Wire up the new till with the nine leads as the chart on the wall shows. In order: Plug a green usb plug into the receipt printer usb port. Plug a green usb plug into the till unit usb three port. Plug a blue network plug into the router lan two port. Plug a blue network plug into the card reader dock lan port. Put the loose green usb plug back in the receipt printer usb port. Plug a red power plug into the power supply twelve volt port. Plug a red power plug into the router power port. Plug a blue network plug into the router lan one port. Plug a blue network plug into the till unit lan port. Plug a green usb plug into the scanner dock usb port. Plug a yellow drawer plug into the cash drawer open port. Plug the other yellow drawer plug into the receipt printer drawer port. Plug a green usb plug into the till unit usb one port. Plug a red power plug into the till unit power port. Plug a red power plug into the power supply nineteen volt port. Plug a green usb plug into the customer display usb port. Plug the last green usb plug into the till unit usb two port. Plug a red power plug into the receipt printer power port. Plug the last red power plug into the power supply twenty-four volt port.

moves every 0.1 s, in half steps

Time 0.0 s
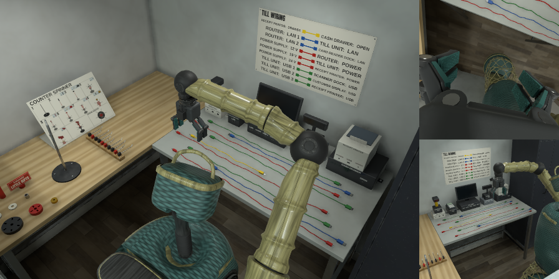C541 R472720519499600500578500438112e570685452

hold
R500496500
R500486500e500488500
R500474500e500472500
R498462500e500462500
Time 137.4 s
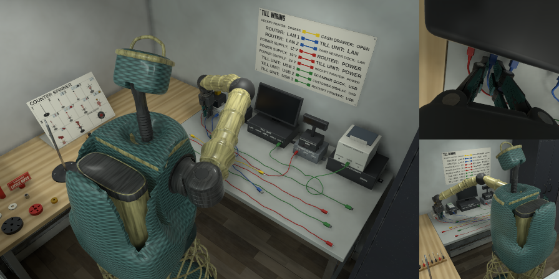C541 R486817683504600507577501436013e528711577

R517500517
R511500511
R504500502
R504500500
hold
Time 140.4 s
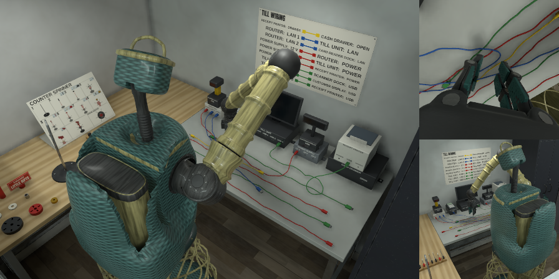C541 R520804601506600502481503402035e561657536

R544500402498534502500e519462449
R544502402498534502500e517464449
R544502402498534500500e513466451
R544502402498532500500e507464452
R544502402498532500503e470446468
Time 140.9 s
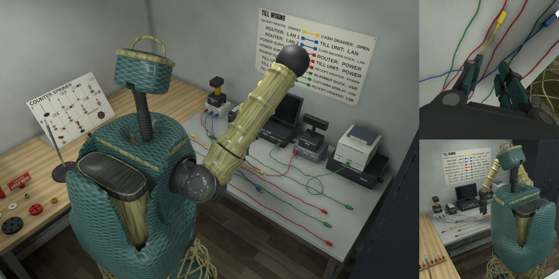C541 R532805574505600500452502412035e564646522

R542502402498534502500e428432490
R540500404498534502500e409434507
R542502404498534500500e411448515
R541510412498534500500e422470525
R534520428498532500500e442492535
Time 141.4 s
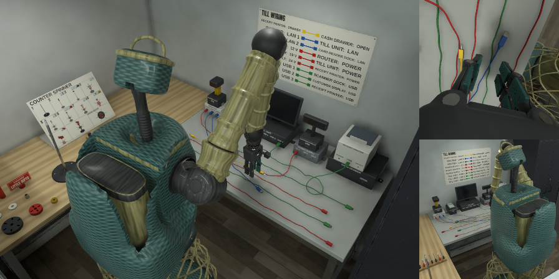C541 R542806550503600498429501430038e544631523

R525528449498528500500e459512544
R514536473498520500500
R505530486498512498500
R500516494
hold
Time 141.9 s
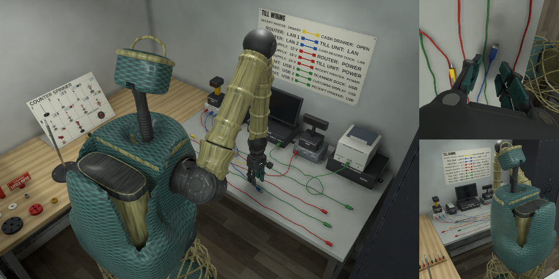C541 R546814543503600497418501442038e537636534

R500498500500500500500
hold
hold
hold
hold
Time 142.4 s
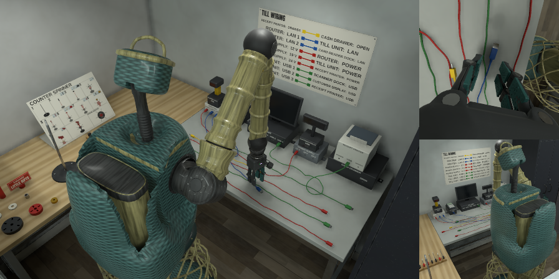C541 R546814543503600497418501442038e537636533

R496498502
hold
R498500500
hold
hold
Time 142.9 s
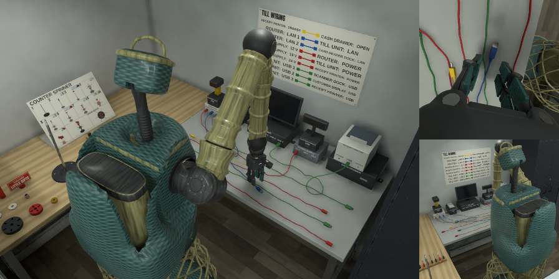C541 R545813543503600497418501442038e537636534

R500512498502500502492
R502524494504500502486
R502530494
R500532496502500502500
R500528498e507530524
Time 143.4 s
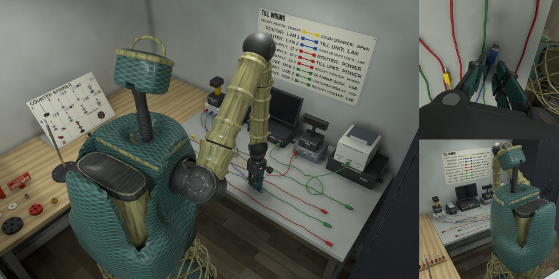C541 R546820542501600499418500442024e537641539

R500524500e503526522
R500514500e499514516
Re498506506
R498506500500500500483
hold
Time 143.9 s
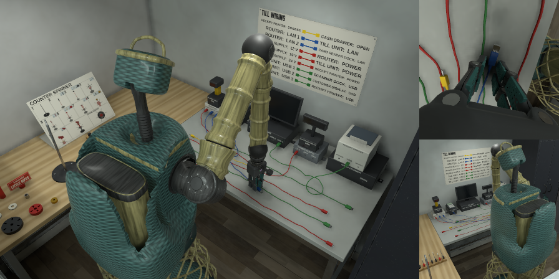C541 R546823542502600500418501443020e537645542

hold
hold
hold
hold
R498484500500498500500
R498464500500494500500
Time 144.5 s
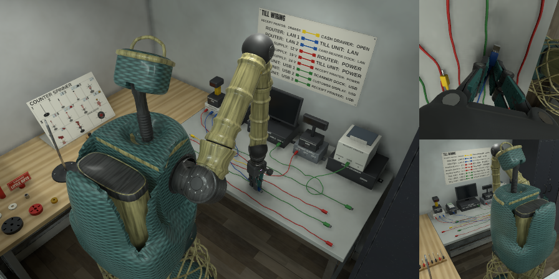C541 R546822542502600499418501442013e537643541

R498450506500484500500
R497446512500472500500
R497454524500464500500
R494464536500462502500
R493476550498462502500
